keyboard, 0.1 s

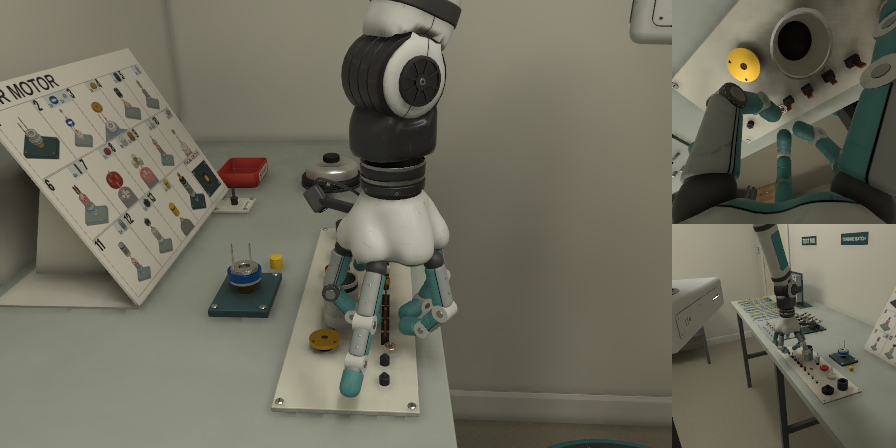R 47 328 501, 0 100 0, 100 0 -8, 20, tips 0 -18 132, 112 -37 129, 11 15 132, -10 15 132, -110 -36 132. Camera 1212, -1 39 92, 100 3 0

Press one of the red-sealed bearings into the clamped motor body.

> f3
